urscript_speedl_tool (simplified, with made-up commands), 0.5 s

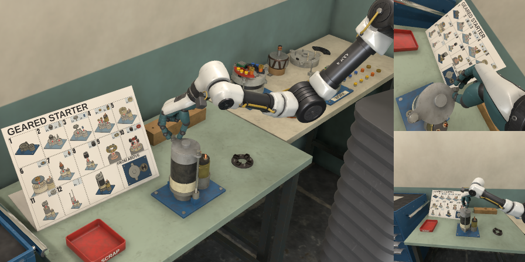R -21 902 1328, 1 100 0, -98 1 18, 16, tips 15 32 124, 24 62 125, 7 62 126, -10 40 66, -22 39 60. Base. Camera 1107, 3 56 83, 100 -5 0

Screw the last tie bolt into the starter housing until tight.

speedl(in_tool([-0.001, 0.002, 0.000, 0.00, 0.01, -0.77]), a=5)
rq_move(214)
set_thumb([0.000, 0.000, 0.000])
set_index([0.000, 0.000, 0.000])
set_middle([0.000, 0.000, 0.000])
set_ring([0.000, 0.000, 0.000])
set_little([0.000, 0.000, 0.000])
set_base([0.000, 0.000, 0.000])
